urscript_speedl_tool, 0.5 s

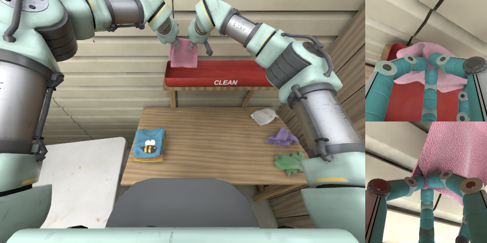R 55 178 686, -11 51 85, -99 -6 -10, 5, tips 0 -10 143, 11 4 142, -7 6 143. L -49 176 687, 13 51 85, 50 -77 39, 5, tips 0 13 144, 3 -5 142, -13 1 142. Base. Head 0 48. Camera 701, 0 75 66, 100 0 0

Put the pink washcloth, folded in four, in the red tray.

speedl(in_tool([0.013, -0.010, 0.085, 0.01, -0.06, 0.00]), a=5) # right
rq_move(205) # right
set_thumb([0.000, 0.000, 0.000]) # right
set_index([0.000, 0.000, 0.000]) # right
set_middle([0.000, 0.000, 0.000]) # right
speedl(in_tool([0.002, -0.015, 0.086, -0.06, 0.03, 0.01]), a=5) # left
rq_move(205) # left
set_thumb([0.000, 0.000, 0.000]) # left
set_index([0.000, 0.000, 0.000]) # left
set_middle([0.000, 0.000, 0.000]) # left
set_base([0.000, 0.000, 0.000])
set_head([0.00, 0.00])
